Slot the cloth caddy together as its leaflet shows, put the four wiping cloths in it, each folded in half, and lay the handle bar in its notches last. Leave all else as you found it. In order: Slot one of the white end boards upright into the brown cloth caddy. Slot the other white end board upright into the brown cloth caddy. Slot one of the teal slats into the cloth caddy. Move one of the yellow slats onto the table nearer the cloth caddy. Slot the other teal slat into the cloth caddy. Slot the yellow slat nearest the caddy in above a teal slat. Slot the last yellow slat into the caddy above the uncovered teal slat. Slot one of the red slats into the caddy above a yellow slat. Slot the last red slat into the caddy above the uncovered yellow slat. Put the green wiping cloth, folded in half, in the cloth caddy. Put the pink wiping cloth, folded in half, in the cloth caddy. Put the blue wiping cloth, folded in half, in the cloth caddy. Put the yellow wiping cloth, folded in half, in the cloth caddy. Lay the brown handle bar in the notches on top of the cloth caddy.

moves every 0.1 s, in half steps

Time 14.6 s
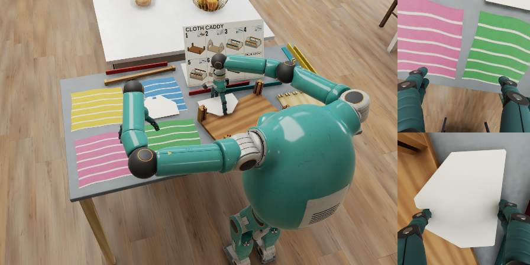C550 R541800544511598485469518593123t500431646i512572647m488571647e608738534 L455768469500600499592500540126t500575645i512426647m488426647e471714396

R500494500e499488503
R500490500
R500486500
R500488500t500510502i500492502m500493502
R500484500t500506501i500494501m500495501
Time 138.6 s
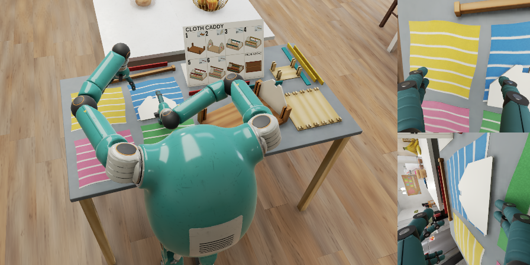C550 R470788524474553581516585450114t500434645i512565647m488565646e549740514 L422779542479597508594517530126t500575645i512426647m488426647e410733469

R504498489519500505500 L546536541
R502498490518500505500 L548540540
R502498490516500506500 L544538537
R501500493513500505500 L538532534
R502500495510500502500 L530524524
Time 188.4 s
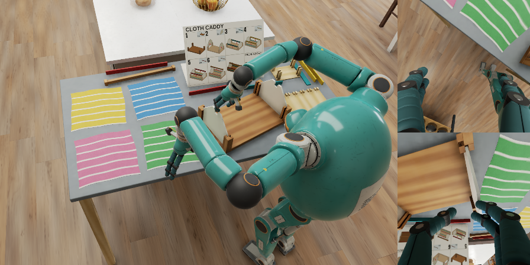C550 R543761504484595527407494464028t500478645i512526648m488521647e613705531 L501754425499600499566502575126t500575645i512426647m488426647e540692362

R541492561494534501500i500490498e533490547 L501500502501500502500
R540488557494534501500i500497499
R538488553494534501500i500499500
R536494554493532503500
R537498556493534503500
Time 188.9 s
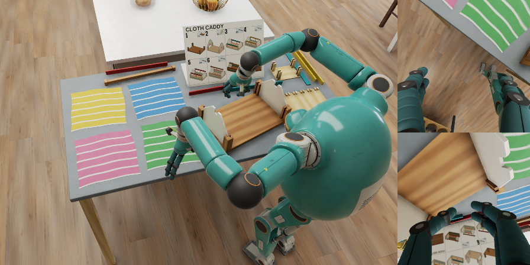C550 R553758520490596525401490495026t500478645i512521647m488521647e623703544 L501754425498600499566502575126t500575645i512426647m488426647e541692362

R539502555494534501500
R538502553494532501500
R538502553494532501500
R538502553494534502500
R538504553493534503500e544500531
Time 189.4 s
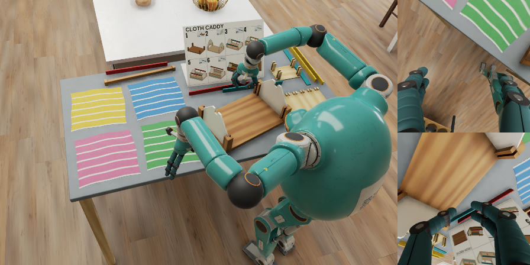C550 R564759535495598522405489528026t500478645i512521647m488521647e633705555 L502754426498600499566502575126t500575645i512426647m488426647e541692362

R538504553492532501500
R539502555494532501500
R540504552494534501500
R538500553494534502500
R539502555494532502500
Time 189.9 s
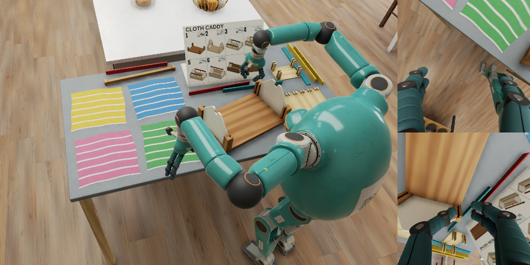C550 R573759549500599517417491554026t500478645i512521647m488521647e645706562 L501754426498600499566502575126t500575645i512426647m488426647e541692362

R539502555494532502500
R538504553493532503500
R538508553493534503500
R538510553494534501500
R538514553494532501500
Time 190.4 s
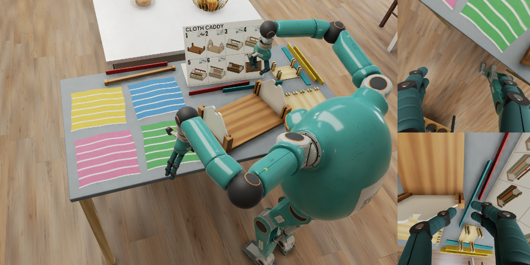C550 R585761565502600509440494580026t500478645i512521647m488521647e658709568 L502754426498600499566502575126t500575645i512426647m488426647e541692362

R539518555494532502500e542506512
R539520555494532502500e542506512
R538520553494532502500e539510509
R537524551494532502500
R533522547494528502500
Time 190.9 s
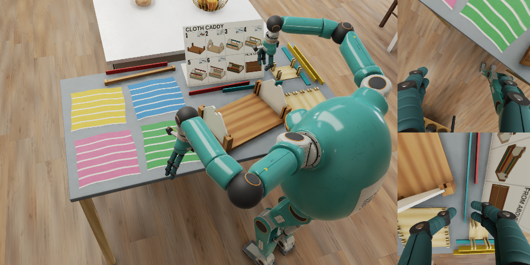C550 R595767580502600503467498595026t500478645i512521647m488521647e669712571 L502754426498600499566502575126t500575645i512426647m488426647e541692362

R525534533496520500500
R515542520498512501500
R507548510
R503552503
R500552500500500500500
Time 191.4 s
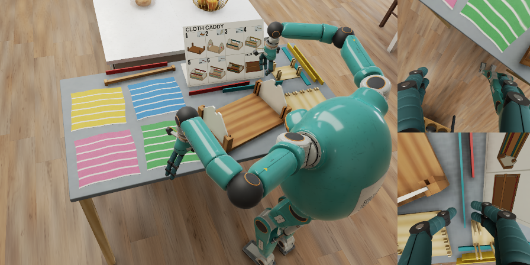C550 R598780584502600501475499597026t500478645i512521647m488521647e672718572 L502754426498600499566502575126t500575645i512426647m488426647e541692362

R500552500
R500546500
R500536500
R500522500
R500510500
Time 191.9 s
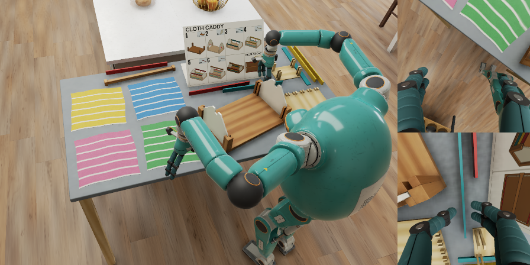C550 R598789584501600501475499597026t500478645i512521647m488521647e672724572 L502754426498600499566502575126t500575645i512426647m488426647e541692362

hold
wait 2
R500502500t500502499i500498499m500498499
R500504500t500508498i500494498m500493498
R500510500t500502499i500498499m500498499
R498518501497500499500t500508497i500494498m500494498e496502500
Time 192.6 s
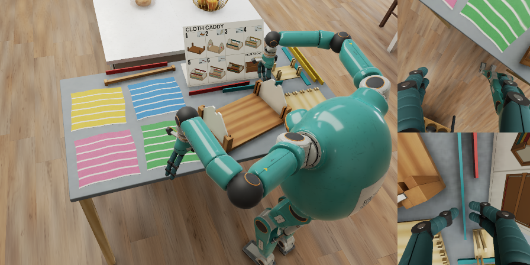C550 R598791584501600501475499597018t500482644i512517645m488517645e672724572 L502754426498600499566502575126t500575645i512426647m488426647e541692362

R497524499t500500501i500500501m500500501
R496528500497498499500t500506498i500496499m500496499
R497528499t500495502i500503501m500503501
R497528499498500501500t500496502i500502501
R500524500
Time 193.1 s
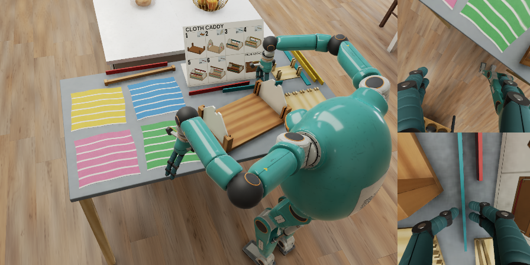C550 R597799584502600498475502597018t500482645i512517646m488517646e670727572 L502754426498600499566502575126t500575645i512426647m488426647e541692362

R500520500m500501501
R500516500
R500514500
R500508500
hold
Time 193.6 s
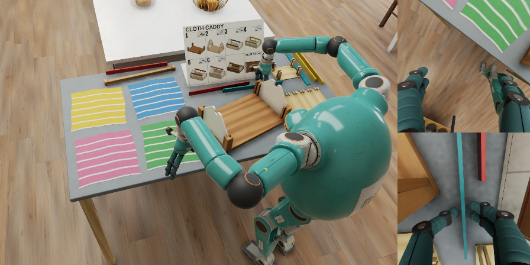C550 R597802584502600499475502597020t500481646i512518646m488518647e669730572 L502754426498600499566502575126t500575645i512426647m488426647e541692362

R500500500
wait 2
Rt500505500i500496500m500495500
hold
Rt500505500i500496500m500495500
Rt500505500i500496500m500495500
Rt500505500i500496500m500495500
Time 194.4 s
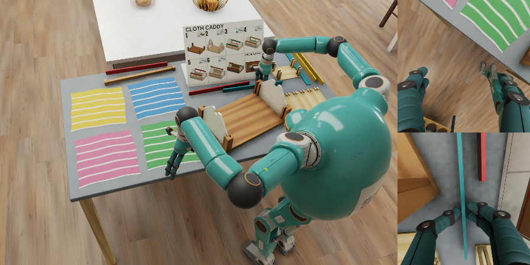C550 R597802584502600499475502597007t500488646i512513646m488512647e670730572 L502754426498600499566502575126t500575645i512426647m488426647e541692362

Rt500505500i500495500m500495500
Rt500505500i500495500m500495500
Rt500500499i500495500m500500499
Rt500505498i500497499m500495498
Rt500514493i500491496m500489495
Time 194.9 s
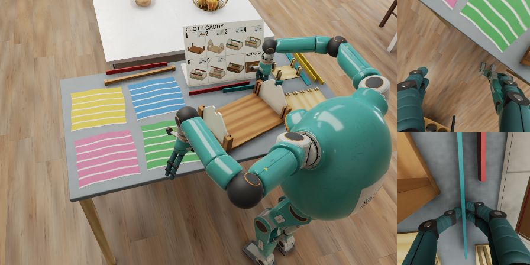C550 R597802584502600499475502597002t500490646i512509647m488509647e670730572 L502754426498600499566502575126t500575645i512426647m488426647e541692362

Rt500523488i500486492m500483492
Rt500524486i500484491m500482491
Rt500523487
Rt500522488
Ri500483492
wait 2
R500498500
R500492500
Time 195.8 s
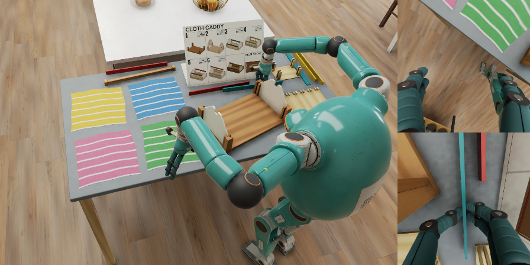C550 R597802584502600499475502597000t500492645i512509646m488509646e669730572 L502754426498600499566502575126t500575645i512426647m488426647e541692362

R500478500
R500466500
R498454501
R498442501
R498430501
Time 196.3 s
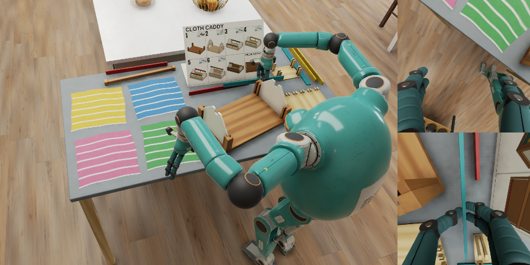C550 R597791584502600499474502597000t500492645i512509646m488509646e670725572 L502754426498600499566502575126t500575645i512426647m488426647e541692362

R498424501e500458500
R497424499e497458499
R494428496e492464497
R478448485500494500500e481476495
R461468471500490500500e465486494
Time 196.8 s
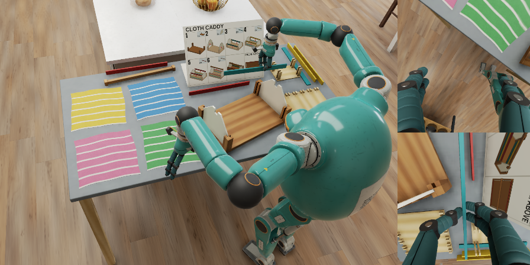C550 R596773583502600499474501597000t500492645i512509646m488509646e668715571 L502754426498600499566502575126t500575645i512426647m488426647e541692362

R449488459497486499500e453496492
R440494452498484501500e447498488
R439498450500484500500
R439496450501484502500
R441500449501484502500
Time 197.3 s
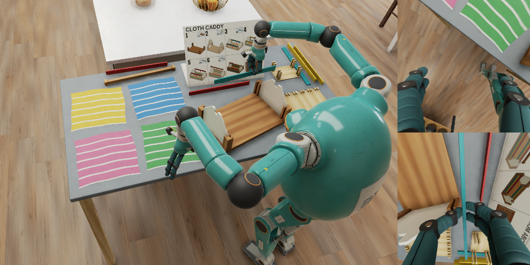C550 R581770571502600498461502592000t500492645i512509646m488509646e654715568 L502754426498600499566502575126t500575645i512426647m488426647e541692362

R438500448501484502500 L500500500
R439498450501484502500
R442498451500484500500
R450500454500486500500
R461504460501488502500e464496476
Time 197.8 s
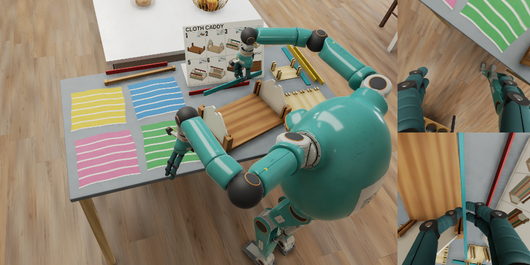C550 R565770557502600499447502585000t500492645i512509646m488509646e638715560 L502754426498600499566502575126t500575645i512426647m488426647e541692362

R483510470
R500514480498498501500
R509518485
R510514487
R507510491
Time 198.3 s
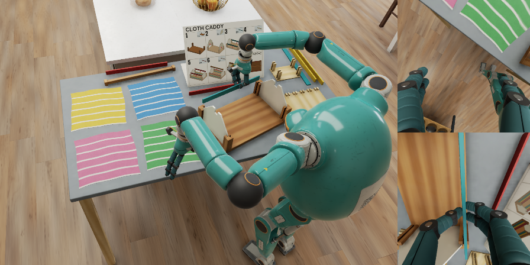C550 R563774549501600498444502583000t500492645i512509646m488509646e637717559 L502754426498600499566502575126t500575645i512426647m488426647e541692362

hold
R501500497
hold
R500500500
hold
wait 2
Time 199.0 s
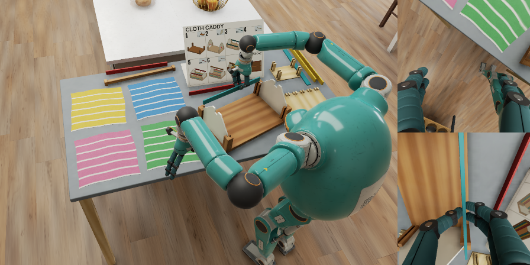C550 R563774549501600498444502583000t500492645i512509646m488509646e638717560 L502754426498600499566502575126t500575645i512426647m488426647e541692362

hold
R502500499503500501500
R502502499505498502500
R503504501505498502500
R503504501505500502500
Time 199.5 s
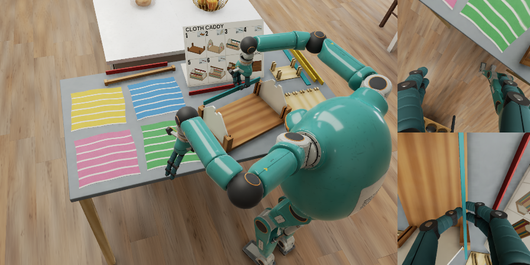C550 R564775549500600502443499582000t500492645i512509646m488509646e638717560 L502754426498600499566502575126t500575645i512426647m488426647e541692362

R503504501505500502500
R502504499507500501500
R504504498507500501500
R502504499
R501506502501500502500
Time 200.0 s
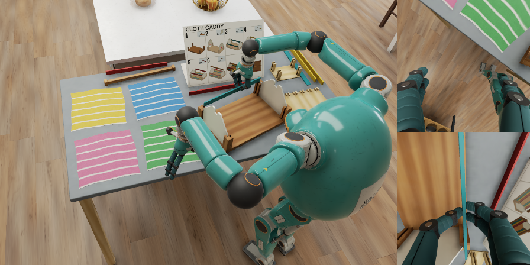C550 R564776549498600506443494582000t500492645i512509646m488509646e639717561 L502754426498600499566502575126t500575645i512426647m488426647e541692362

R500506500501500502500
R500506500
R500504500
hold
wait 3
R500502500
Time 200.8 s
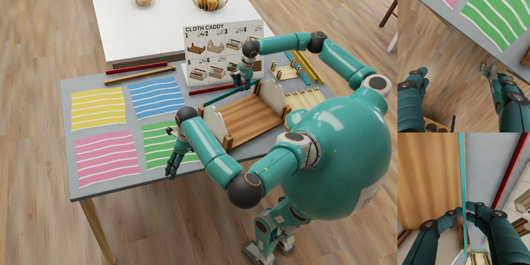C550 R564777549498600507443493582000t500492645i512509646m488509646e640717561 L502754426498600499566502575126t500575645i512426647m488426647e541692362

hold
R500502500502502499500
hold
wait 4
R500502500
hold
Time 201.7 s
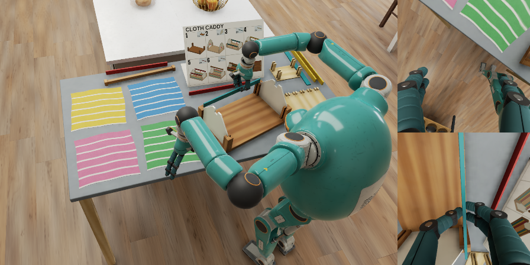C550 R564778549498600508444492582000t500492645i512509646m488509646e639717561 L502754426498600499566502575126t500575645i512426647m488426647e541692362

R500504500
R500504500
R502506499
hold
R500506500
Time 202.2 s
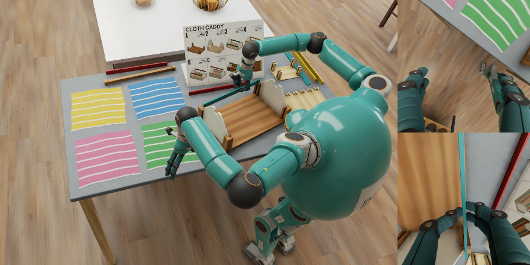C550 R564779549498600508444492582000t500492645i512509646m488509646e640718561 L502754426498600499566502575126t500575645i512426647m488426647e541692362

R500508500t500521489i500482491
hold
hold
R503504501
hold
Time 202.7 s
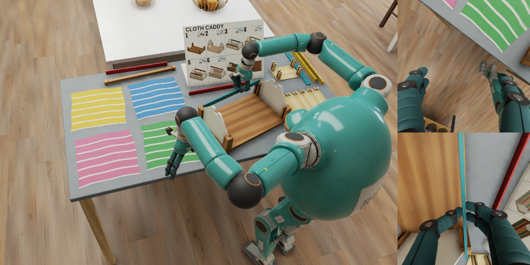C550 R564779549498600508444492582000t500492645i512509646m488509646e639718561 L502754426498600499566502575126t500575645i512426647m488426647e541692362

R500500500
hold
hold
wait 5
R500498500501500502500
R503500501499500503500
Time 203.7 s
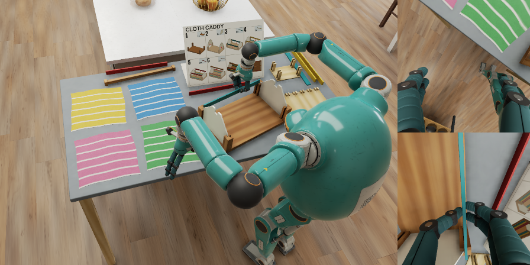C550 R564779549498600508444492582000t500492645i512509646m488508646e639718561 L501754426498600499566502575126t500575645i512426647m488426647e541692362

R503506501499500503500
R503510501499500503500
R503512501
R501514502
R501514502
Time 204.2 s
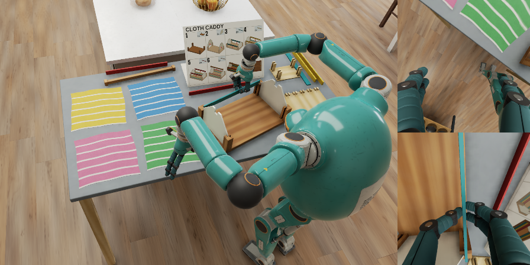C550 R564781549496600507444492582000t500492645i512509646m488508646e641720561 L501754426498600499566502575126t500575645i512426647m488426647e541692362

R503514501
R503514501
R503514501
R503514501
R503514501
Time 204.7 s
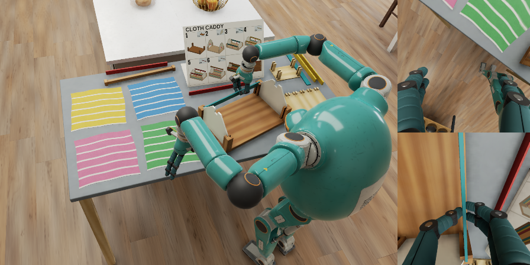C550 R564784549496600507444492582000t500492645i512509646m488508646e641721562 L501754426498600499566502575126t500575645i512426647m488426647e541692362

R503514501
R503512501
hold
hold
hold
R503506501
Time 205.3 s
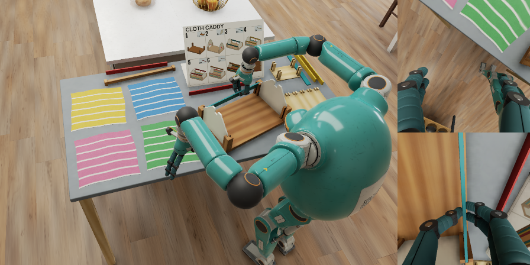C550 R564785549496600507444492582000t500492645i512509646m488508646e641722562 L501754426498600499566502575126t500575645i512426647m488426647e541692362

R500510500
R500514500
R500514500
R502514499
R502516499
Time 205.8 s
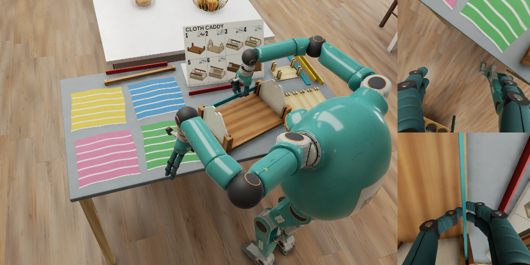C550 R564788549496600507444492582000t500492645i512509646m488509646e640723561 L502754426498600499566502575126t500575645i512426647m488426647e541692362

R501516502
R500516500
R502514499
R502516499
R500516500
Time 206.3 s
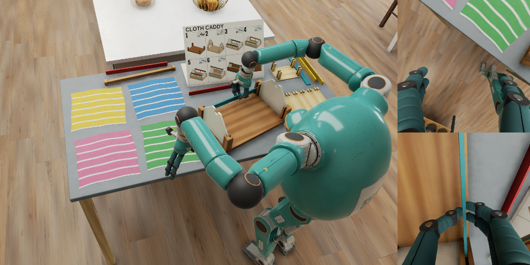C550 R564791549495600507444492582000t500492645i512509646m488509646e641725561 L502754426498600499566502575126t500575645i512426647m488426647e541692362

R500516500
R503514501
R503516501
R502516499
R500518500
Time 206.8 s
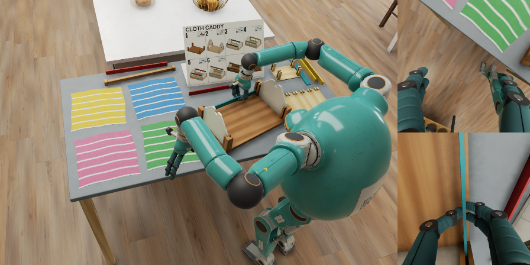C550 R564794549495600507444492582000t500492645i512509646m488509646e640727561 L502754426498600499566502575126t500575645i512426647m488426647e541692362

R501516502
R503514501
R503514501
R503518501
R502518499
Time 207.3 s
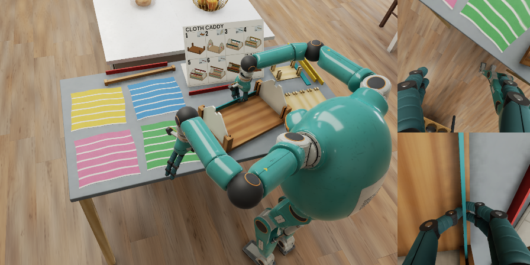C550 R564797549495600507444492582000t500492645i512509646m488509646e640728561 L502754426498600499566502575126t500575645i512426647m488426647e541692362

R502516499
R503512501
hold
hold
R503510501
hold
R503512501
hold
R503514501
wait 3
R500502500t500515493i500487494m500487495 L500494500
R503504501t500504499i500496499m500496499
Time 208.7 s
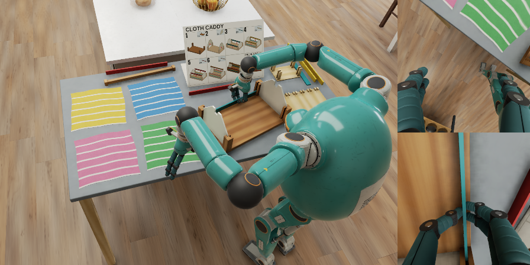C550 R564797549496600507444492582000t500492645i512509646m488509646e640729561 L502754425498600499566502575126t500575645i512426647m488426647e541692362

Rt500499500i500501500m500501500 L500496500501500502500
Rt500498500i500502500m500502500
Rt500497499i500503499m500503499
R500504500t500495499i500504499m500504499
Rt500494500i500505500m500505500
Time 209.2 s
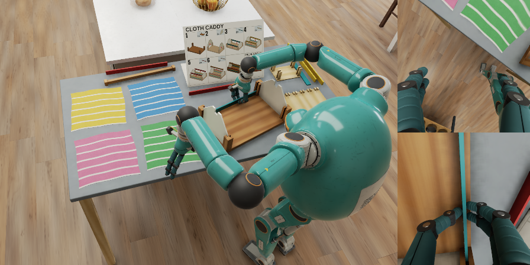C550 R565798549496600507444492582007t500488645i512513646m488512646e640729561 L502753425497600499566502575126t500575645i512426647m488426647e541692361

Ri500503501
hold
R500504500
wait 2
R500500500
R500496500t500503499i500497499m500497499
R500484500t500508497i500493498m500494498
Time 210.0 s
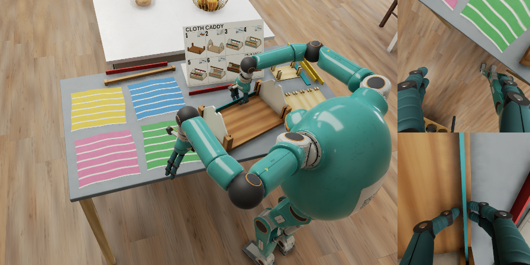C550 R565798549496600507444492582014t500484645i512515646m488516646e640729561 L502753425497600499566502575126t500575645i512426647m488426647e541692361

R499470498t500513495i500490497m500490497
R499456498t500498501i500501501m500500501
R500446500t500494503m500503502
R498434501
R497426503
